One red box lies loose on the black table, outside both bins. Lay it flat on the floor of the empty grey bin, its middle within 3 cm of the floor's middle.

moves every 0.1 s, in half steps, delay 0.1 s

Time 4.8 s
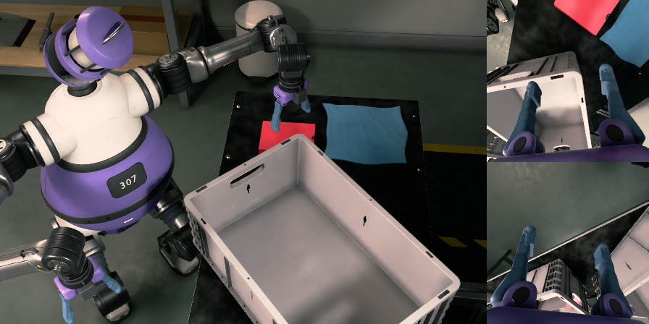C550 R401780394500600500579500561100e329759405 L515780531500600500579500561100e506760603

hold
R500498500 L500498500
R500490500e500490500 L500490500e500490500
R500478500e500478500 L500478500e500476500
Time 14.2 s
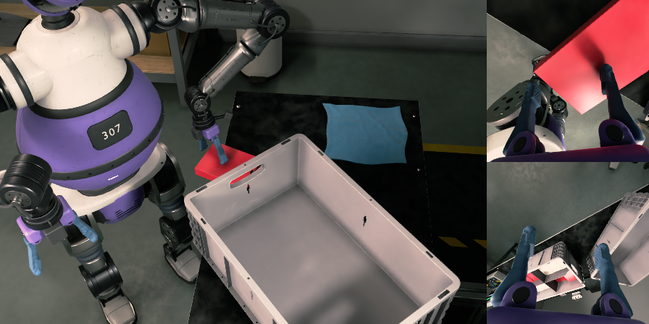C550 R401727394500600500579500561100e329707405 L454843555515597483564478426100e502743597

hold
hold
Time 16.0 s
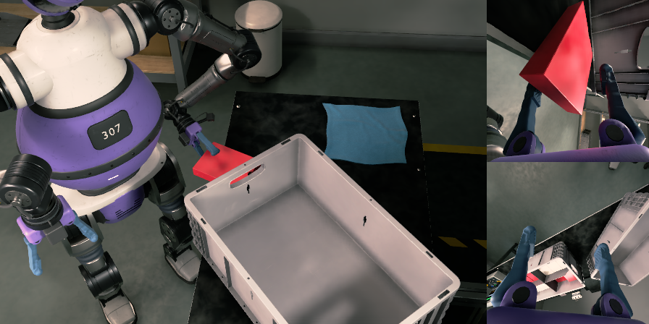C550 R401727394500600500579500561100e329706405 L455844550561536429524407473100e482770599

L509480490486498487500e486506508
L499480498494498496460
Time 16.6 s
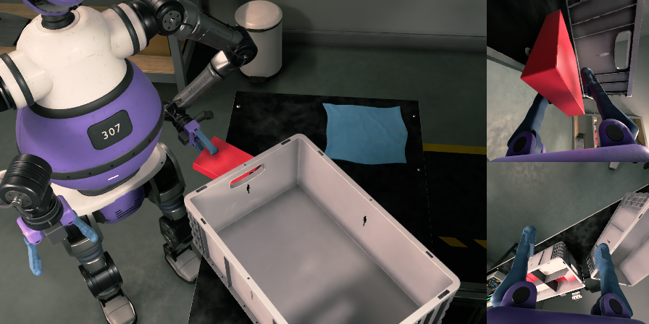C550 R401727394500600500579500561100e329706405 L456837549565524427516403482042e478771603

hold
L500500500500500500460
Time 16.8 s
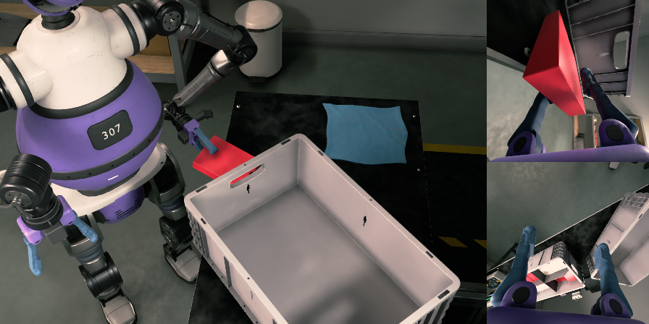C550 R401727394500600500579500561100e329707405 L456836549565524427516403482042e478770604

L500500500500500500460
L500500500500500500490
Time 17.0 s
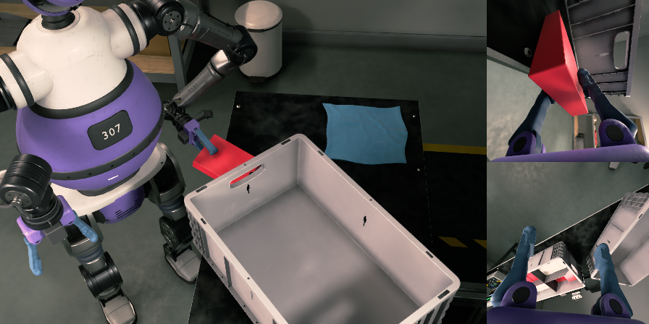C550 R401727394500600500579500561100e329707405 L456836549565524427516403482032e478770604

L500500500500500500490
L500500500500500500490
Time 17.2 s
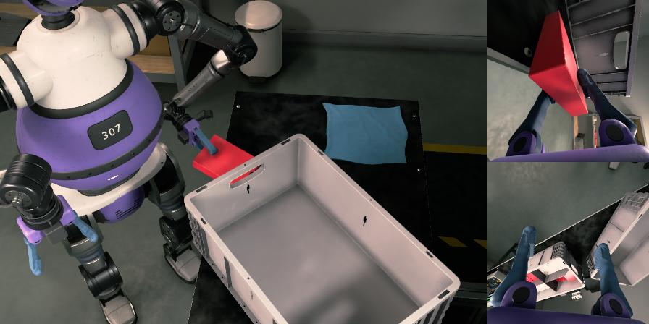C550 R401727394500600500579500561100e329707405 L456836549565524427516403482032e478770604

L500500500502500499490
hold
L500500500500500500500
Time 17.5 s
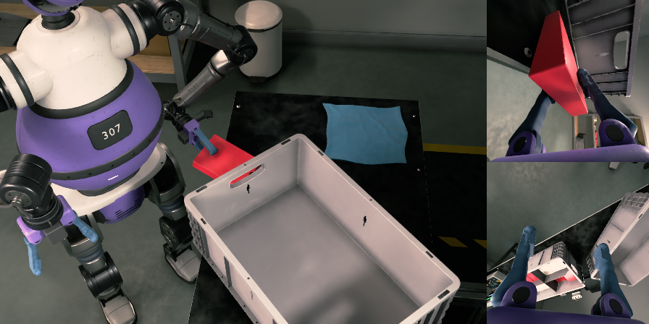C550 R401727394500600500579500561100e329707405 L456836549565524427516403482032e478770604

hold
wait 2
L504480505497508499500
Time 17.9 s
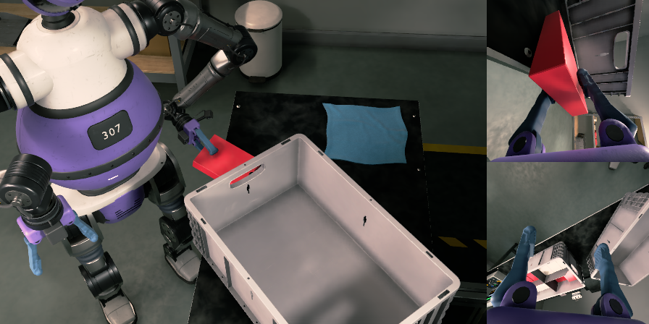C550 R401727394500600500579500561100e329707405 L456836549564524427516403482032e478770604

L510456509495514498500
L518430516491522493500
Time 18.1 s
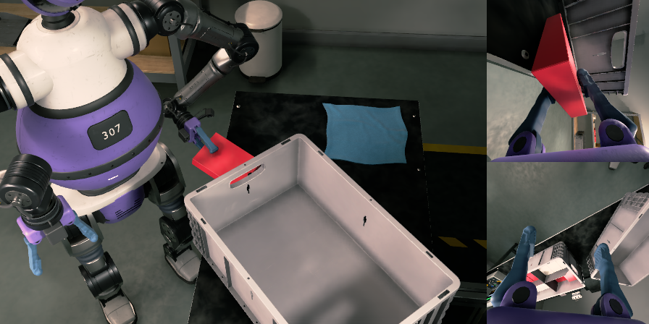C550 R401727394500600500579500561100e329707405 L456833549562523425515403483031e480769605

L520410522485528491500
L522400527482528488500
